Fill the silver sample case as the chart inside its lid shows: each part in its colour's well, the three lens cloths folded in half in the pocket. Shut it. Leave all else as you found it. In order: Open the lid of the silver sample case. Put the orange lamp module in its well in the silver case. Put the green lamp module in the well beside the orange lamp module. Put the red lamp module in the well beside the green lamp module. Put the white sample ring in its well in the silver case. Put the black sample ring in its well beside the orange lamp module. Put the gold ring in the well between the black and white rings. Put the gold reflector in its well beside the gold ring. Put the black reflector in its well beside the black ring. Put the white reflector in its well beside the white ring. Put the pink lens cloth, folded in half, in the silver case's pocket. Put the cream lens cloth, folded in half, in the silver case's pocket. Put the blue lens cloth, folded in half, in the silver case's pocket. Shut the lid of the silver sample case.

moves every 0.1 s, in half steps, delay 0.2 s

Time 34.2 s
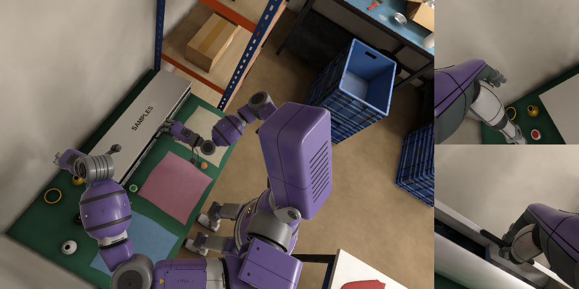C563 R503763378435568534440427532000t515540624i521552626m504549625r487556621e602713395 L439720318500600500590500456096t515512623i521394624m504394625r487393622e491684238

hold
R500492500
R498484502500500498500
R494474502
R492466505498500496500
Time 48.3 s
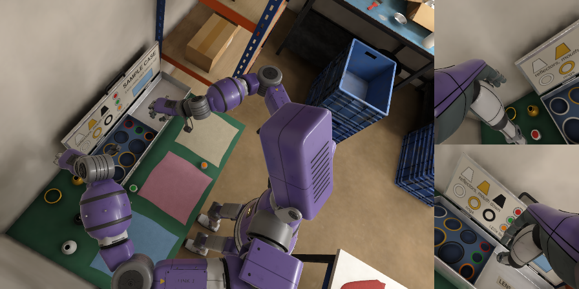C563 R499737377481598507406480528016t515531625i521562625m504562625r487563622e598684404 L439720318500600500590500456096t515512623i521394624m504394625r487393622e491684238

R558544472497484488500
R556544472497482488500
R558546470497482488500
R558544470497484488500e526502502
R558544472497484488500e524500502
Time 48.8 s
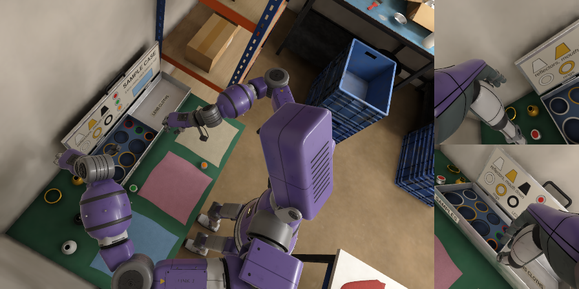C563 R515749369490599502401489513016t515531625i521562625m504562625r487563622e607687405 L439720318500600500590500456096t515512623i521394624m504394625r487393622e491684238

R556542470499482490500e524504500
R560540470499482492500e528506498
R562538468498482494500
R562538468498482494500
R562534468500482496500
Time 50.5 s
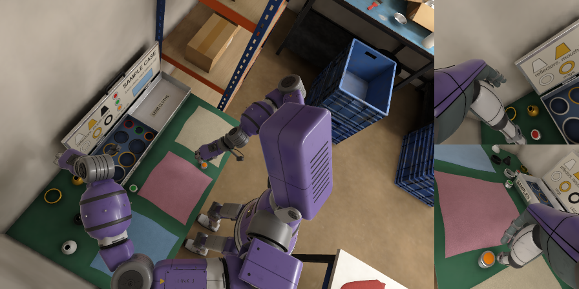C563 R552771350501600500403501476016t515531625i521562625m504562625r487563622e624690403 L439720318500600500590500456096t515512623i521394624m504394625r487393622e491684238

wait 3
Rt500498500i500504501m500499499r500499500
Rt499487502i499516503m501490490r501493495
Rt500472502i497531502m502481472r502480480
Rt500463499i495536498m502482461r502478462
Rt501469496i496527495m501495464r501486455
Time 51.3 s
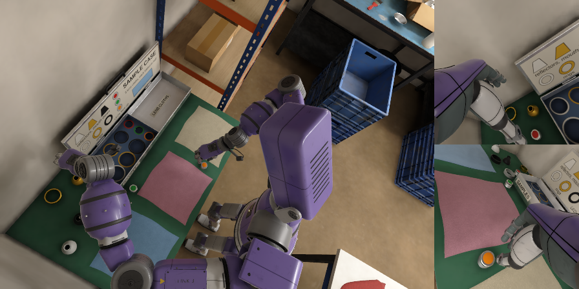C563 R552771350501600500403501476031t514519627i520579629m505551613r489554615e624690403 L439720318500600500590500456096t515512623i521394624m504394625r487393622e491684238

Rm501501478r501497467
Ri499506498m500501490r501500486
Rm500499496r500500494
Rr500500497
hold
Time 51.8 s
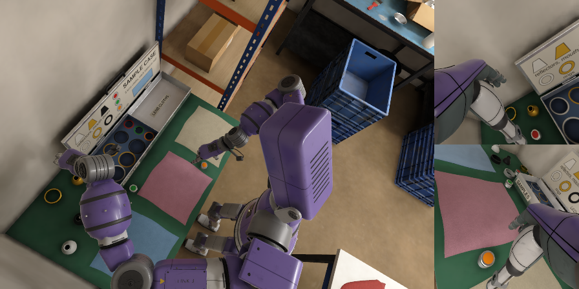C563 R552771350501600500403501476071t515488623i516605624m506543575r490539569e624690403 L439720318500600500590500456096t515512623i521394624m504394625r487393622e491684238

hold
R500502500t500507502i500498501
R502506500500498500500t500513502i500493502
R504512498498496500500t500516501i500489501
R506516498498494500500i500488501
R506516498500494500500t499509500i499488500
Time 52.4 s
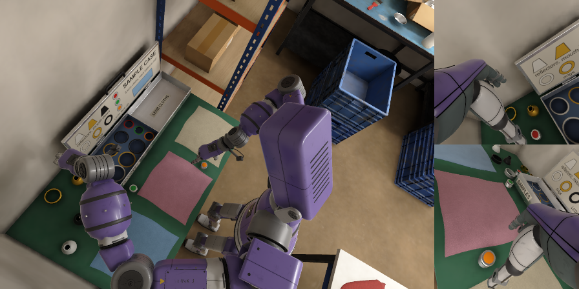C563 R553772350501600500403501475056t516500625i516598626m506543575r490540566e624690403 L439720318500600500590500456096t515512623i521394624m504394625r487393622e491684238

R506518498500494502500t499511500i499488500
R506518498500494502500t500507500i500489500
R506518498500494500500t500504500i500491500
R504520498500496500500t500503500i500495500
R502520498500496500500i500497500
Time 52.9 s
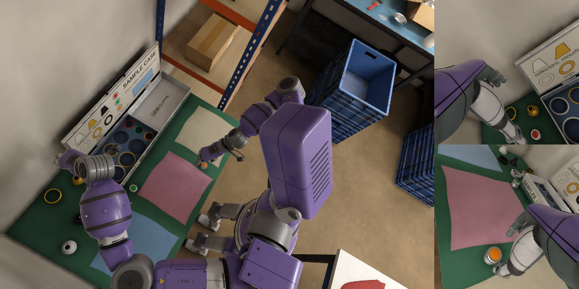C563 R554777349500600500405500469034t515512625i515581626m506543575r490540566e624692403 L439720318500600500590500456096t515512623i521394624m504394625r487393622e491684238

R502520498
R504518498500498500500i500496500m500500499e490504501
R502518500t501506499i501492499m500500498r500501498
R500516500t500501500i500501500m500501500r500501500
R500514500i500503500m500500501
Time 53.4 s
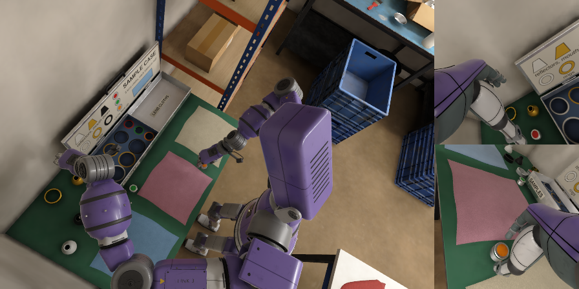C563 R555782349500600500406500467028t515516625i515575625m506543574r490540566e622694403 L439720318500600500590500456096t515512623i521394624m504394625r487393622e491684238

R500510500t500498500r500500501
hold
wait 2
Rt500506500i500495500
hold
Ri500495500
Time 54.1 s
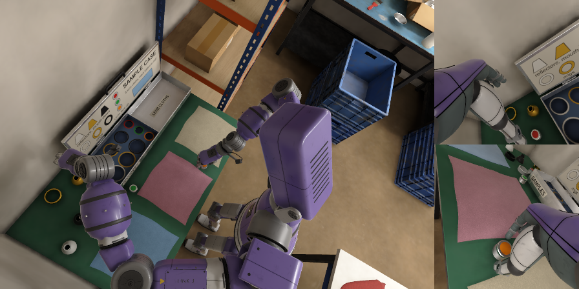C563 R555784348500600500406500467029t515516624i515578625m506543575r490541566e621695402 L439720318500600500590500456096t515512623i521394624m504394625r487393622e491684238

Rt500504500i500495500
Rt500504500i500495500
Ri500495500
Rt500504500i500495500
Rt500504500i499500500
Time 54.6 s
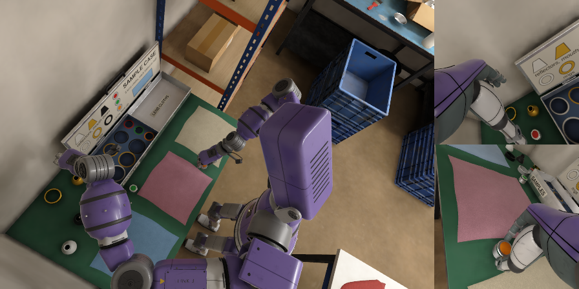C563 R555784348500600500406500467017t515524624i515570626m506543574r490541566e621695402 L439720318500600500590500456096t515512623i521394624m504394625r487393622e491684238

Rt500503499i500496499m500500499
Rt501507498i501491498m500500497r500500497
Rt500509498i501488497
Ri501490497m500500497r500500497
Rt500510498i501490498m500500497r500500497
Rt501511498m500500497
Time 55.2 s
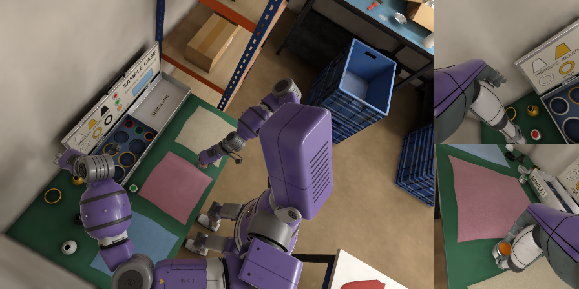C563 R555784349500600500406500467015t515525624i515567625m506543571r490541563e621695402 L439720318500600500590500456096t515512623i521394624m504394625r487393622e491684238

Rm500500497r500500497
hold
Rm500500497r500501497
hold
Rm500500497r500501497
R498494502
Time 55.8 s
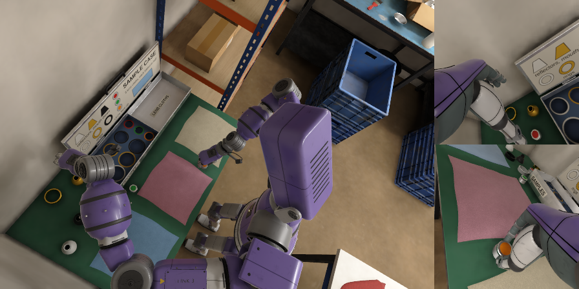C563 R555784348500600500406500467015t515526624i515568626m506543567r490541559e621695402 L439720318500600500590500456096t515512623i521394624m504394625r487393622e491684238

R496486502
R492472505m500501498r500501499
R486456507
R477448510500498500500
R467450514500496500500
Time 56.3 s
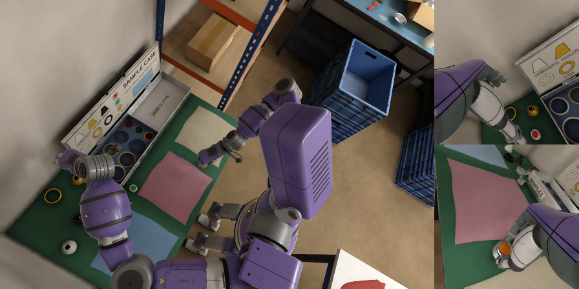C563 R554780349500600500406500467015t515526624i515568626m506544563r490543556e622692403 L439720318500600500590500456096t515512623i521394624m504394625r487393622e491684238

R457460519500496500500
R447470524500494500500
R443476524500492500500
R440478526500492502500
R441480524500492502500e454478505
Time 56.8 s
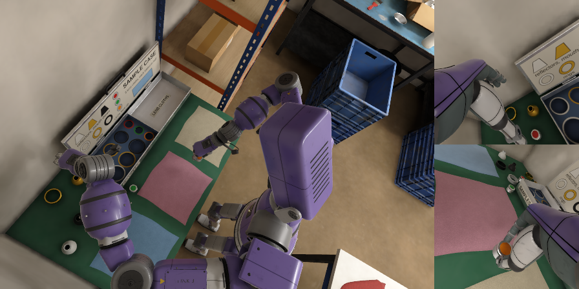C563 R543769354500600500407500463015t515526624i515568626m506544563r490543556e617687405 L439720318500600500590500456096t515512623i521394624m504394625r487393622e491684238

R441482524500492500500
R442482526500494500500
R442484526500494500500
R442486526
R442492526500498500500
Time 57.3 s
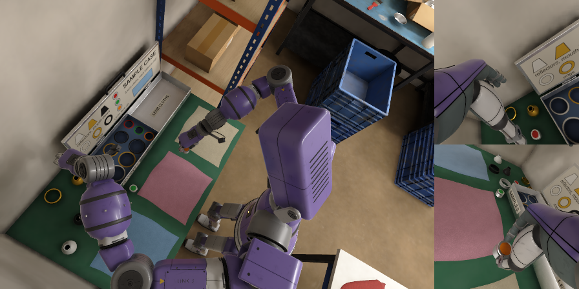C563 R528764360500600500410500457015t515526624i515568626m506544563r490543556e607682405 L439720318500600500590500456096t515512623i521394624m504394625r487393622e491684238

R438496528
R440498526
R440498526
R440500526e455502487
R440500528e455506485
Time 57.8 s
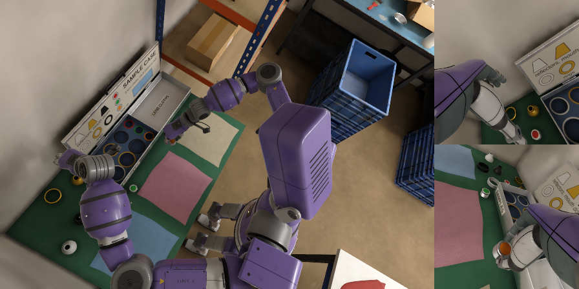C563 R510762368500600499411500455015t515526624i515568626m506544563r490543556e591680403 L439720318500600500590500456096t515512623i521394624m504394625r487393622e491684238

R440500528e457512483
R440504528e457520483
R440506526502500502500e457524481
R451522521e460530479
R467536514e470532478
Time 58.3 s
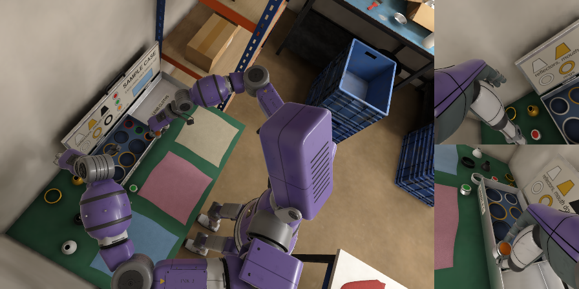C563 R494763375500600499411500455015t515526624i515568626m506544563r490543556e579684398 L439720318500600500590500456096t515512623i521394624m504394625r487393622e491684238

R485542509e481532483
R492536505e489526489
R498522502e496514494
Re498504498
hold
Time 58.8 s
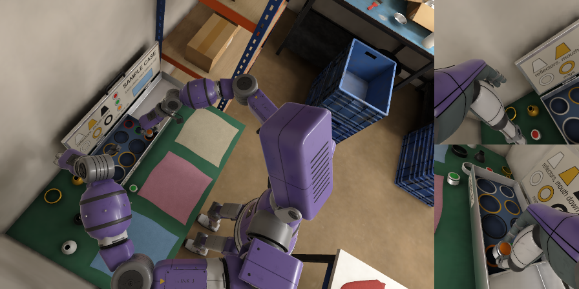C563 R488771378500600500411500455015t515526624i515568626m506544563r490543556e574691394 L439720318500600500590500456096t515512623i521394624m504394625r487393622e491684238

hold
R500500500
hold
R500502500
R500504500
R500508500
R498508500
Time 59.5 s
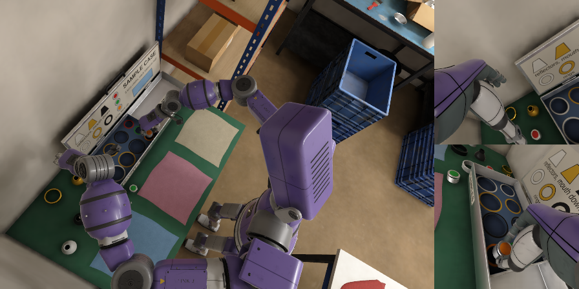C563 R488772378500600500411500455015t515526624i515568626m506544563r490543556e574692394 L439720318500600500590500456096t515512623i521394624m504394625r487393622e491684238

R500510498
R500510500
R500510500
R500510500
R500510500
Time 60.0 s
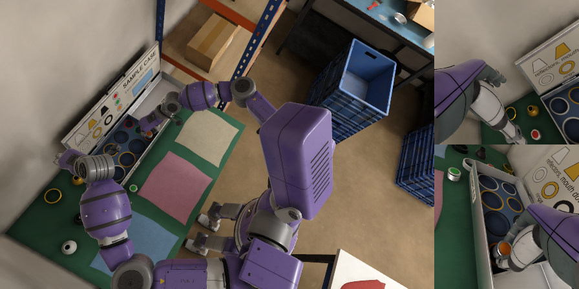C563 R488775378500600500411500455015t515526624i515568626m506544563r490543556e574693393 L439720318500600500590500456096t515512623i521394624m504394625r487393622e491684238

R500510500
R500510500
R500510500
R500510500
R500508500
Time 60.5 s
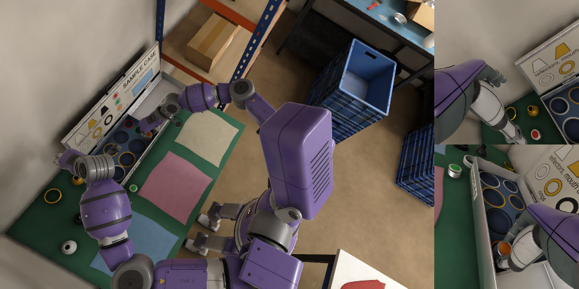C563 R488777378500600500411500455015t515526624i515568626m506544563r490543556e574695393 L439720318500600500590500456096t515512623i521394624m504394625r487393622e491684238

R500506500
R500500500
hold
hold
hold
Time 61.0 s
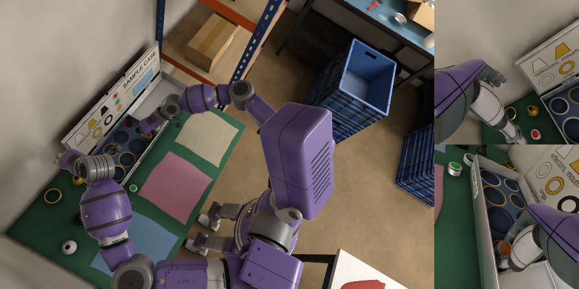C563 R488778378500600500411500455015t515526624i515568626m506544563r490543556e573696392 L439720318500600500590500456096t515512623i521394624m504394625r487393622e491684238

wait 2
Rt501506499i501493499
R500500500498500498500t500502500i500498500
Rt500499500i500501500
Rt500499500i500501500
Rt500498500i500502500
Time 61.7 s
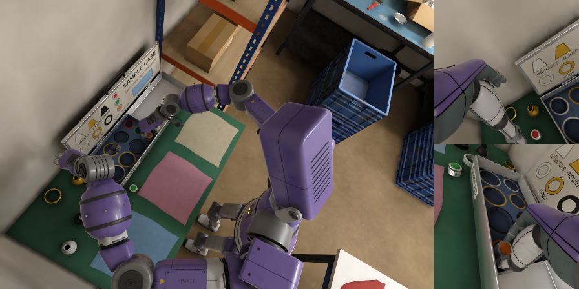C563 R488778378500600499411500455017t515525625i515569626m506544563r490543556e573696392 L439720318500600500590500456096t515512623i521394624m504394625r487393622e491684238

Rt500498500i500503500
Rt500496500i500504500
Rt500497500m500499503r500499503
Rm500499506r500498506
Rm500501507r500497507
Rm500500506r500499506
Rm500500506r500500504
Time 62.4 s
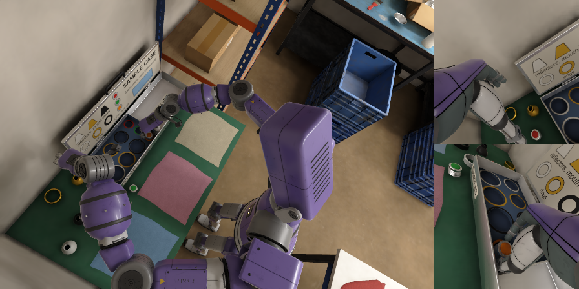C563 R488778378500600499411500455023t515520625i515573626m506543566r490542559e573696392 L439720318500600500590500456096t515512623i521394624m504394625r487393622e491684238

Rm500499504r500500503
Rm500500502
Rm500500501
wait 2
R500492500
R500482500
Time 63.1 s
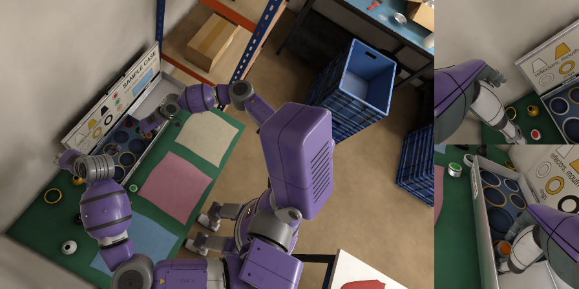C563 R488778378500600499411500455023t515520625i515574626m506543574r490540566e573696392 L439720318500600500590500456096t515512623i521394624m504394625r487393622e491684238

R500468500
R500460496
R499452490
R501454482500498500500
R500462468
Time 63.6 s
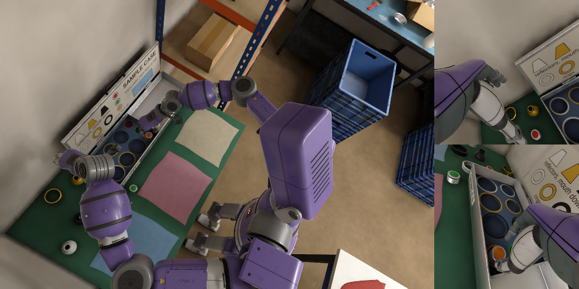C563 R487770377500600499411500455023t515520625i515574626m506543574r490540566e575691395 L439720318500600500590500456096t515512623i521394624m504394625r487393622e491684238

R499474456e492468501
R499480450500498500500
R499482448
R499488450500498500500
R499486454
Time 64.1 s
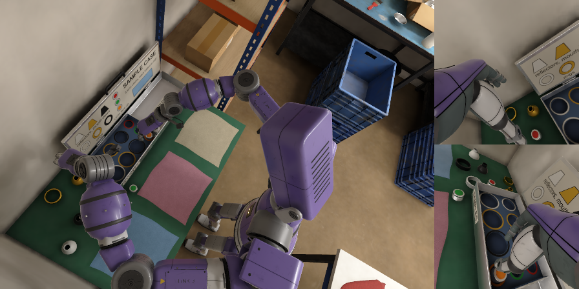C563 R487763367500600500411500454023t515520625i515574626m506543574r490540566e574684395 L439720318500600500590500456096t515512623i521394624m504394625r487393622e491684238

R500490466
R498494476
R499496488
hold
hold
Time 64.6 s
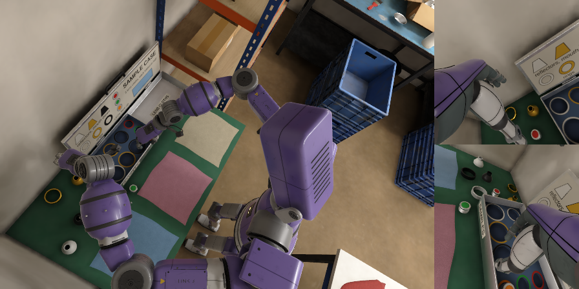C563 R487760358500600500412500453023t515520625i515574626m506543574r490540566e571681394 L439720318500600500590500456096t515512623i521394624m504394625r487393622e491684238

hold
R497502492502496500500t500499500i500501500 L496498498500498500500
R495502480502494500500t500497500i500503500 L492496495500496500500
R491504462500490500500e477500485 L485494491500494500500
R489506451500486500500e473504482 L481494487500492500500
R486508443500482500500e468510478 L477492485500490500500
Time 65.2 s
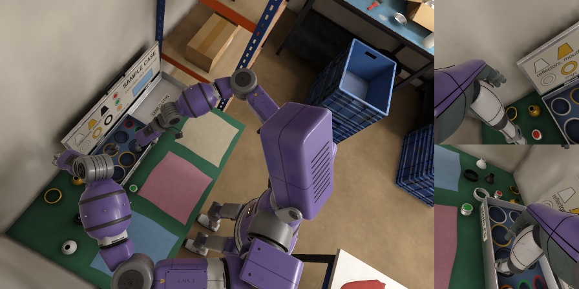C563 R486760355500600501413500450026t514519625i515576626m506543574r490540566e569681393 L438719317500600500590500457096t515512623i521394624m504394625r487393622e491683238

R486508439500482500500e468512474 L475490484500490500500
R486506441500482500500e468512472 L475488484500490500500
R486506441500482500500e468514472 L475488486500490500500
R488510439500482500500e468516470 L475494486500488500500
R486508439500482500500e468516466 L475490486500488502500
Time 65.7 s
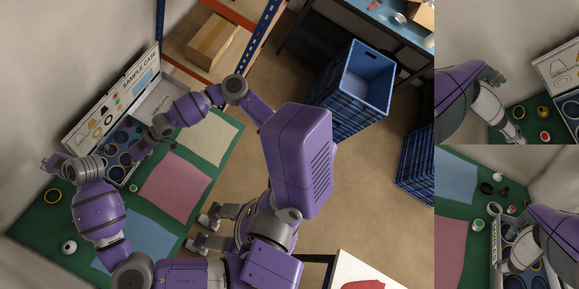C563 R483762338500600501423500436028t514517625i515577626m506543574r490540566e560684385 L431717313500600500594500467096t515512623i521394624m504394625r487393622e491681239

R484506439500482500500e470516464 L475488484500490502500
R486512441500484500500e472520464 L477492483500490500500
R486522445500486500500e473526462 L475492484500488500500
R487532453500488500500e477530461 L475488486500488500500
R490544467500492500500e484536467 L477492485500490500500
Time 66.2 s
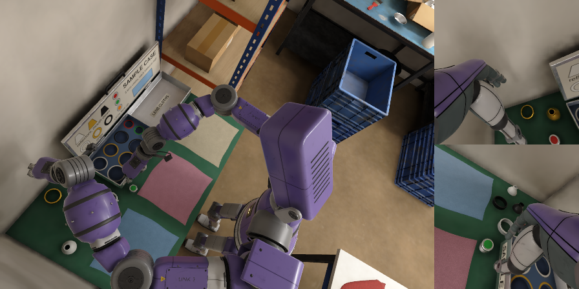C563 R479766322500600501434501424028t514517625i515577626m506543574r490540566e551689376 L424714308500600500597500477096t515512623i521394624m504394625r487393622e490679241

R493548480e490536473 L479492487500492500500
R495538490e497526482 L485492491500494500500
R498526494e499518488 L490492495500496502500
R500514498e500510494
R500504500e502502498 L498500498500498500500
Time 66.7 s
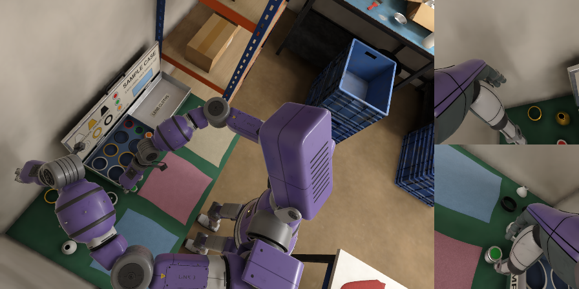C563 R477776316500600501437501422028t514517625i515577626m506543574r490540566e549697369 L419712305500600500599500483096t515512623i521394624m504394625r487393622e490678243

Re502500500
hold
hold
hold
R500502500
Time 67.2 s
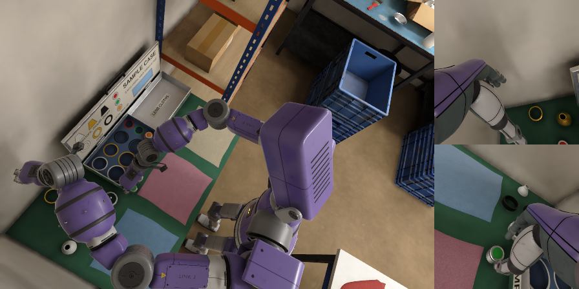C563 R477776316500600501437501422028t514517625i515577626m506543574r490540566e549697369 L419712305500600500599500484096t515512623i521394624m504394625r487393622e490678243

R500508500
R500512500
R500516500
R500520500498500500500
R500522500
R500520500
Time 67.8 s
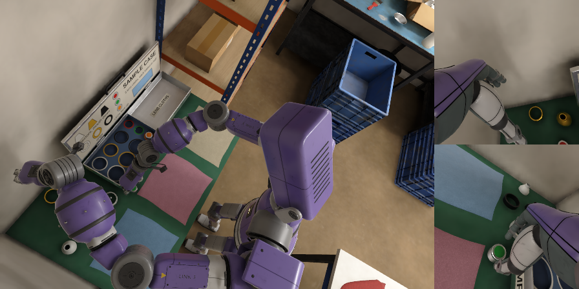C563 R477780317500600500437500422028t514517625i515577626m506543574r490540566e549700367 L419712305500600500599500484096t515512623i521394624m504394625r487393622e490678243

R500516500
R500514500
R498510500
hold
hold
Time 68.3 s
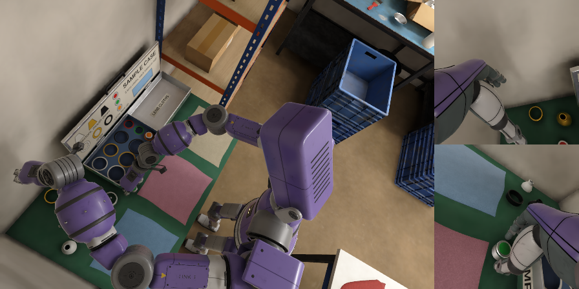C563 R477784316500600500437500422028t514517625i515577626m506543574r490540566e550704366 L419712305500600500599500484096t515512623i521394624m504394625r487393622e490678243

hold
Rt501506500i500493500
hold
Rt500506500i500492500
Rt500505500i500492499
Rt500505500i500492500
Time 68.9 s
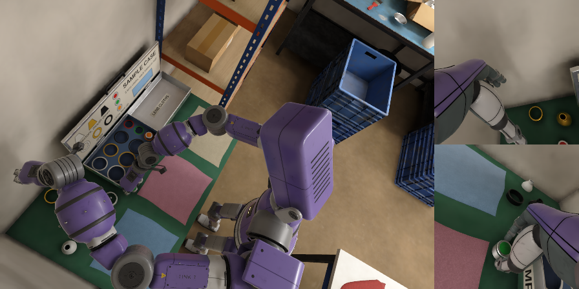C563 R477784316500600500437500422019t515523625i515570626m506543574r490540566e550704365 L419712305500600500599500484096t515512623i521394624m504394625r487393622e490678243

Rt500500499i500497499
Rt500505498i501494498r500500499
Rt501509498i502490497m500500497r500500497
Rt501511498
Rt501511498i501490498m500500497r500500497
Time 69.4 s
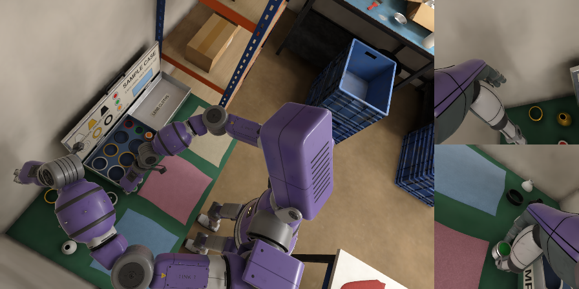C563 R477784317500600500437500422016t515524624i515566625m506543574r490540565e550704365 L419712305500600500599500484096t515512623i521394624m504394625r487393622e490678243

Rt501509498i501491498m500500497r500500497
Rt500507498i500493498m500500497
Rm500500497r500500497
Rt500506499i500494499m500500497r500501498
Rt501505499i501495499
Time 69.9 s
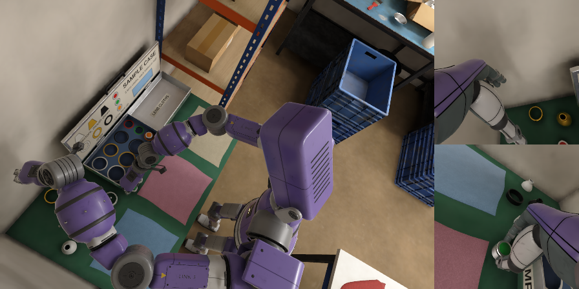C563 R477784317500600500437500422015t515524624i515566625m506543568r490540560e550704365 L419712305500600500599500484096t515512623i521394624m504394625r487393622e490678243

R502494500m500501499r500501500
R502486500
R502472500m500500501e497474514
R502456500e497462520
R502442502e500456524
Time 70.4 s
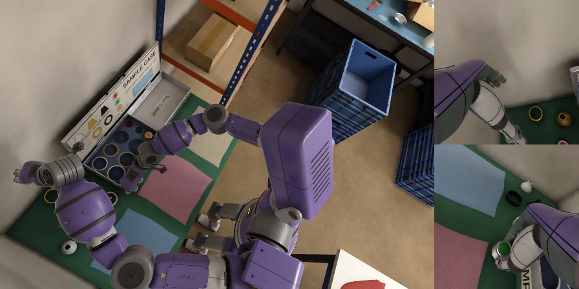C563 R477781317500600500437500422016t515524624i515567626m507544567r490541559e549701367 L419712305500600500599500484096t515512623i521394624m504394625r487393622e490678243

R502440504i500495499r500500501e502456524
R505444514500504500500e506456528
R508456534500512500500e516462535
R509468549500516500500e523466539
R512484557498518500500t500506499i501493498r500500499e526476536
